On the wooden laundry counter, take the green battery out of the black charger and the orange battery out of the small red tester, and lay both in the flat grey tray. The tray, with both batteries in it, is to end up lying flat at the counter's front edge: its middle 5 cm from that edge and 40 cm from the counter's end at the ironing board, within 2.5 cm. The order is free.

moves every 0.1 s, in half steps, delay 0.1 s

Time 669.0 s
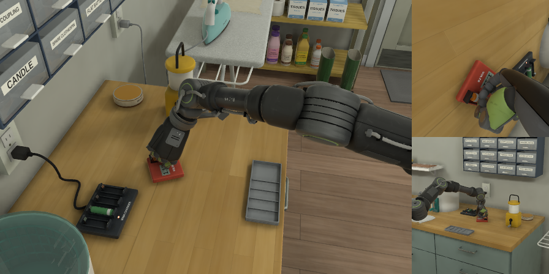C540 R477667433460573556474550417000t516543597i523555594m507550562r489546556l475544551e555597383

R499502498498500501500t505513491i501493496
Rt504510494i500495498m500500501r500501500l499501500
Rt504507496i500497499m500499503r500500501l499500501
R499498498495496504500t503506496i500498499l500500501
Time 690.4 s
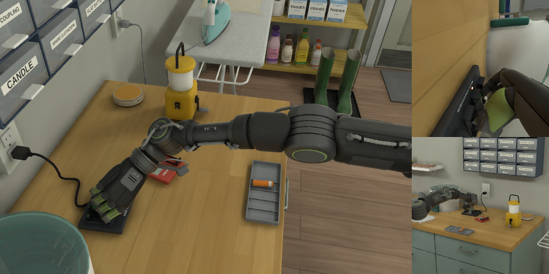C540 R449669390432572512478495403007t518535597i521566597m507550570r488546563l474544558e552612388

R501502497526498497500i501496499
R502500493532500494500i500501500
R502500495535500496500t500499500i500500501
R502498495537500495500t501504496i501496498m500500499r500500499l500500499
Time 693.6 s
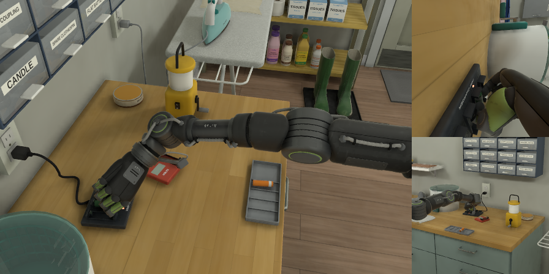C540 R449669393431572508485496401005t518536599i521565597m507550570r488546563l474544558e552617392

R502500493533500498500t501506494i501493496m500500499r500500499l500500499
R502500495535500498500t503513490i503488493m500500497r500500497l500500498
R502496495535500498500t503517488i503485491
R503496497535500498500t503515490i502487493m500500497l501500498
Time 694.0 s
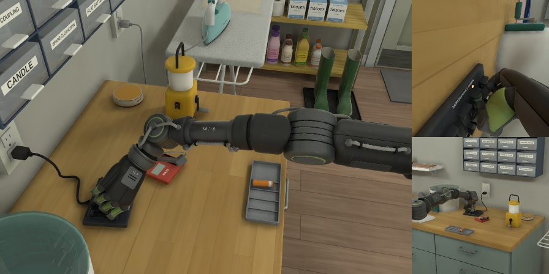C540 R449668393432569524485519403002t519537596i524561595m507550568r488546562l474544557e552611384

R502498495535500498500t504517489i501486492m500500497r500500498l501500498
R500494494529500498500t504516489i502488493r500500498
R500494496506500500500t503512491i501492496m500500497r500500498l500500498
R502496499482500503500t503511492i501494497r500500498l500500498
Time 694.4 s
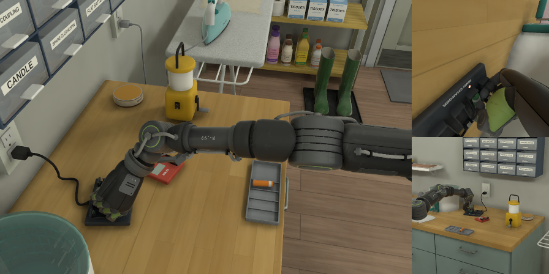C540 R449667393433564538486539409001t518537598i522559595m507550565r488546559l475544554e552609378

R503496503480500503500t502507494i500498499m500500498r500500498
R503496501t502502497i500502501m500500498r500500498l500500498
Rr500501499
Rm500500501l499501500
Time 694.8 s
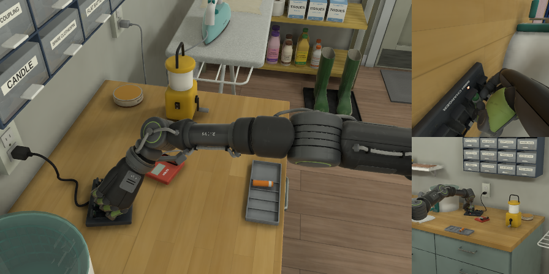C540 R449667393432567531485529406002t518537597i522560595m507550562r488546557l475544552e552609381

Rt501503498i500499500
Rt501504498i500497499m500500501l500501500
R502498499498500501500t501503498i500498499m500500499
R503498501486500503500t500501500i500499500m500500499
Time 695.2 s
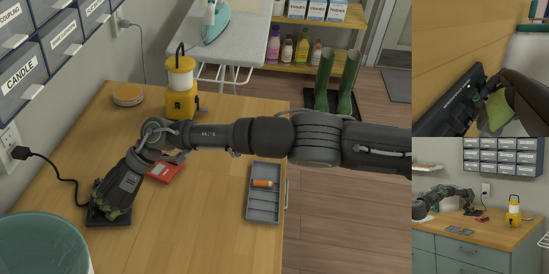C540 R449667393432567531485529406001t519538596i522561596m507550563r488547557l474545552e552609381

R501498504475502507500t500499500i500501500l500499500
R503500507469502509500t500498500i500502500
R503502507469502509500t500497500i500503500
R502504506467502510500t500497500
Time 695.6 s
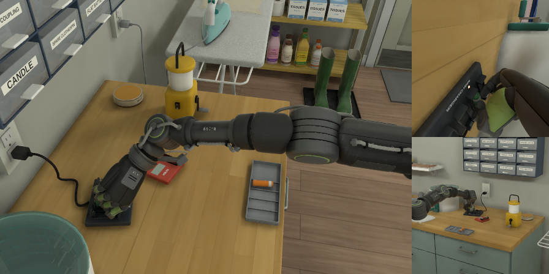C540 R449667394430568521483512402003t519537596i522562596m507550562r488547557l474545552e552610386

R503504501469502509500i500503501
R503502501481500505500i499504501m500500502r500500502l500500501
Rt500500501m500500505r500499504l500500503
hold
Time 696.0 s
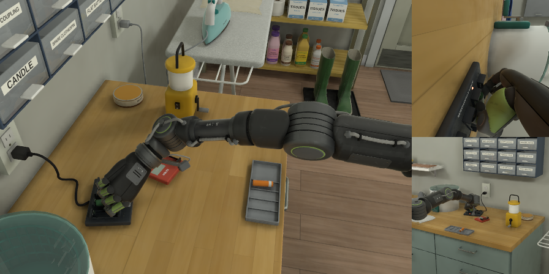C540 R449668394427567509482495402007t518534596i521566597m507550564r488547558l474544553e553612391

R503498497t500500501l500500503
hold
hold
R502498499501500502500t500504501i500496500m499500503r500500503l500500502
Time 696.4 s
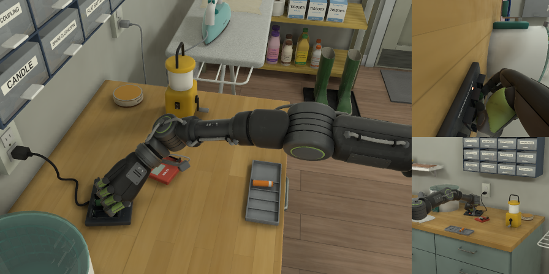C540 R449668394427567509483495402008t518534597i521567597m507550567r488546561l474544556e553612391

R501498502t500504500
Ri500495499m500500503
R502498499503500501500i500497499
R501498497516502503500t501500498i501497498m500501500
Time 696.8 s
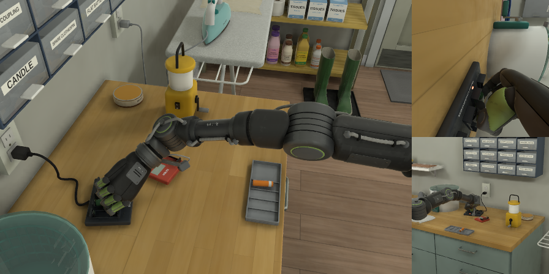C540 R449668394426567509483495402004t518537597i521564597m506550570r488546563l474544558e553612391

R502498495531502503500t501505496i501494497m500500498r500500498l500500498
R502496493542500504500t502509494i502491495m500500497e502462461
R502494495544500503500r500500497l501500498
R502492495544500503500t502510495i502491496m500500497l501500498
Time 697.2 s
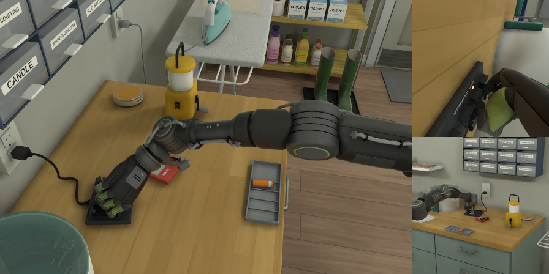C540 R449668394425561524482516403003t519537596i522563596m506550568r488546562l474544556e553605384

R504492494544500503500r500500498
R504492492542500504500m500500497r500500498l500500498
R502492493539500502500r500500498l500500498
R502490495526500501500
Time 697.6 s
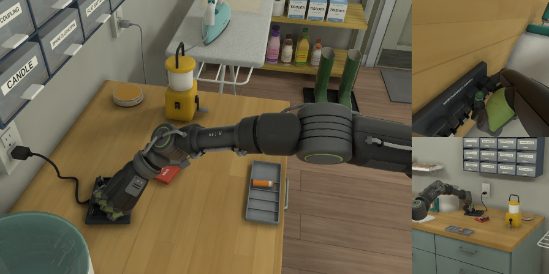C540 R449666394423550540481542411002t519538596i523562597m506550565r488546559l475544554e554601374

R504486499i501491495m500500498r500500498l500500498
R506480498
R507472497
R511470496t502510495i501490494m500500498r500501498l500501499
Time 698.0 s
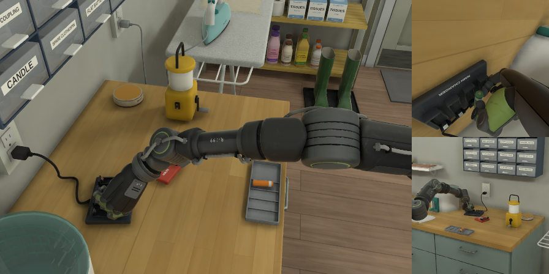C540 R450663394423547544481549415002t519538596i523562597m506550563r488546557l475544552e556599371

R512474498
R508486499
R504494499
hold
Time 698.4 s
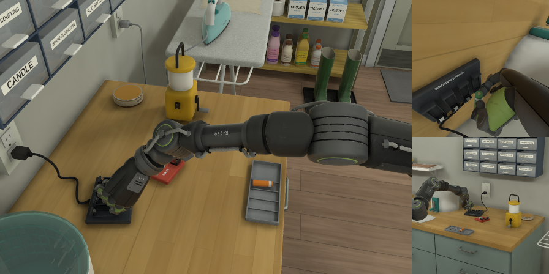C540 R451659394423546544481549415002t519538597i524562597m506550561r488547556l474545551e557596370

hold
hold
R519496499497502499500
R539498501494502496500
R565498502487502494500
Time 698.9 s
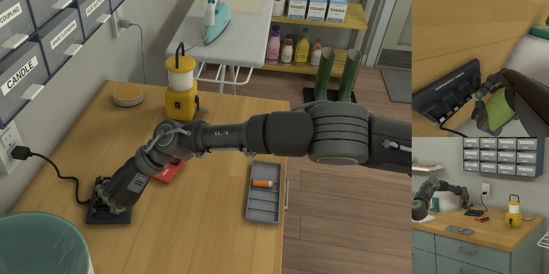C540 R453659394424548544481548415002t519538597i524562597m506550561r488547556l474545551e558594369

R586498502482502492500
R602498505479504489500e539434502
R608498505478504487500e546430519
R613500505475504486500e548432527
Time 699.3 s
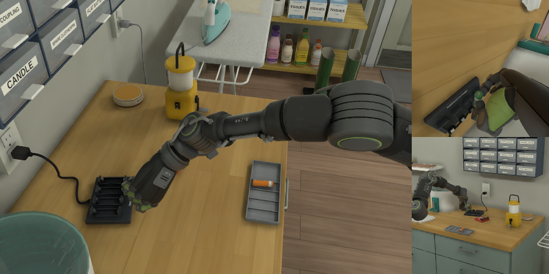C540 R471659395428557539482539410002t519538597i524562597m506550561r488547556l474545551e566580370

R612500503475504486500e546444521
R614502502475504486500
R615502504477504485500
R613500505478504487500
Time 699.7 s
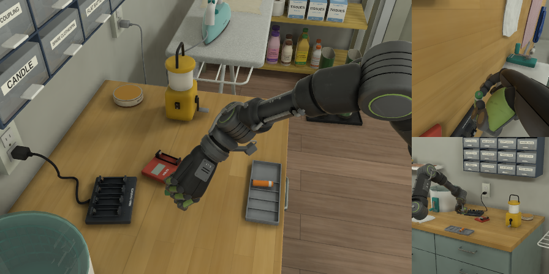C540 R493660395434569530482525405002t519538597i524562597m506550561r488547556l474545551e575570374

R613500505476504488500e538472505
R613500505475506486500
R613502505475504486500
R611504506475504486500
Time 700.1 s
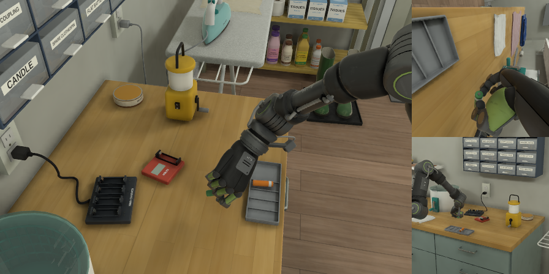C540 R516660397442579520480511403002t519538597i524562597m506550561r488547556l474545551e583565376

R605510506478504487500e516488515
R582528504483504489500e494502519
R556546501488502492500
R528550500
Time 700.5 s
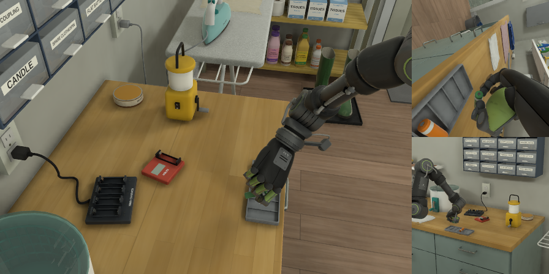C540 R534663397447584511479499402002t519538597i524562597m506550561r488547556l474545551e585563378

R511542500
R502524499
R501508497t503511493r499501499
hold
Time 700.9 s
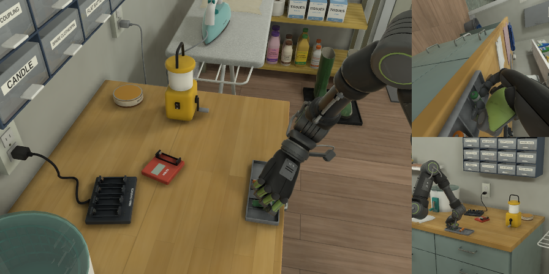C540 R537671398449585509478497402002t518537598i524560595m506550561r488547555l474545551e580566384

hold
R500502500t504512492i499494498
Rt502507496i499497499
R500498500t499500500i501500500
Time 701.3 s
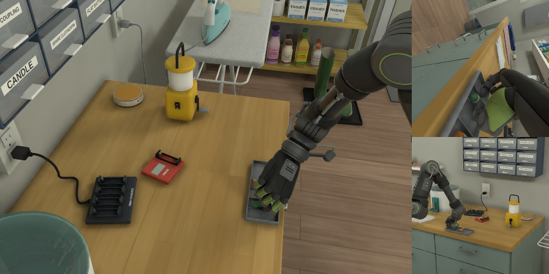C540 R537671398449586509478497402001t518537598i522559594m506550561r488548555l474545551e580566384

R500488500t500499500i501501501
R499474498t500498500i501502501
R499456498t500496500i500505502m500500501r500500501l500500501
R499440496t500492500i498510502m500500505l500498502
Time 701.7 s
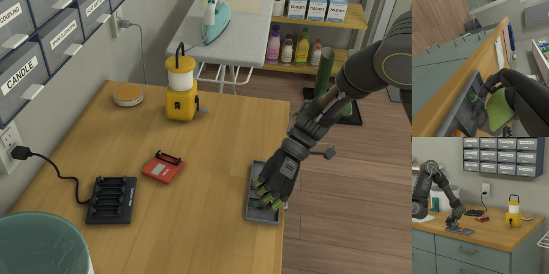C540 R537668398449586509478498402003t518536598i523561595m506550561r488548555l474545551e583564381

R491428499499502496500t500488499i497514502m500499506r500499505l500499504
R482422503498502494500t501486501i497517501m500500506r500499503
R472418504497502493500t500486503i497515503m500500505r500499505l500500502
R467418504497502491500m500501503r500499504l500500503
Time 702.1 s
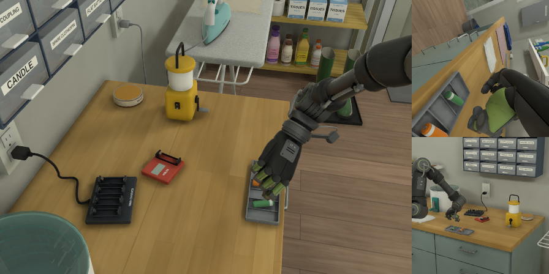C540 R535654398451587509477497403025t518522598i521578597m506549568r488547559l474544554e590562372

R469426503497502491500i498504502r500500504
R475442503498502494500l500500503
R485464501499502496500
R493484498
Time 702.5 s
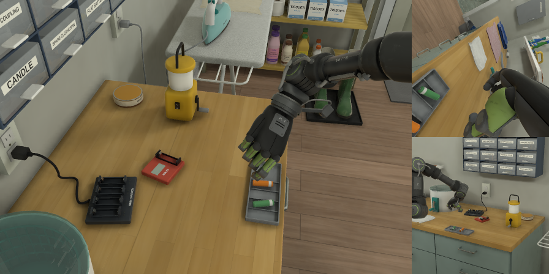C540 R529640399456590508476497403035t518516601i518584600m506550570r488546563l474544558e592562368

hold
hold
hold
hold
hold
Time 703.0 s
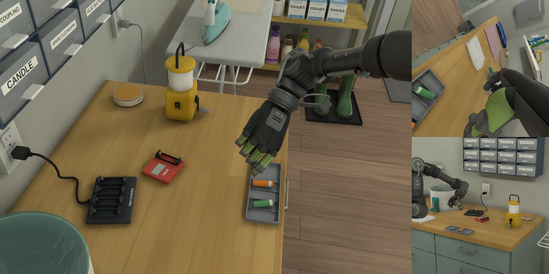C540 R529640399457590508475497403036t518515601i518584600m506550570r488547563l474544558e592562368

hold
R499500498
hold
hold
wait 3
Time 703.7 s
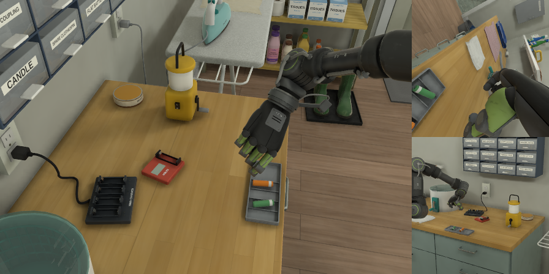C540 R529640399457590508475497403036t518515601i518584600m506550570r488547563l474544558e591562368

hold
hold
hold
hold
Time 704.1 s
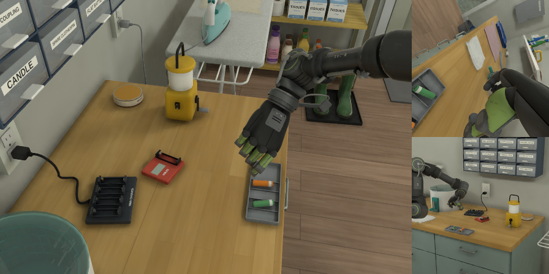C540 R529640399457590508475497403036t518515601i518584600m506550570r488547563l474544558e591562368

done
